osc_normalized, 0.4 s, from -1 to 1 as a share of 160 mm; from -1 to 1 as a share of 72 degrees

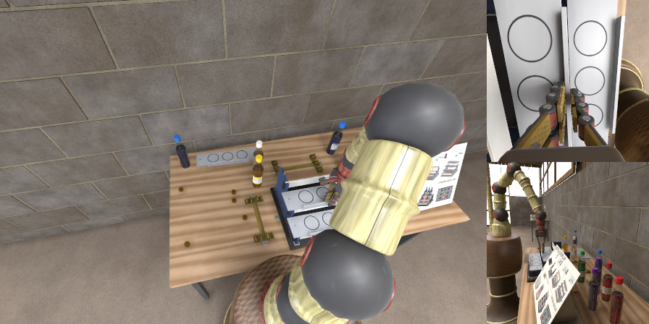R 256 -392 906, 0 -1 -100, -95 31 0, 6. Base. Camera 39 150 1720, 55 -32 -77, -50 -87 0

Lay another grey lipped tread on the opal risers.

[0.001, -0.002, -0.001, 0.000, 0.000, 0.000, 0.66, 0.000, 0.000, 0.000]
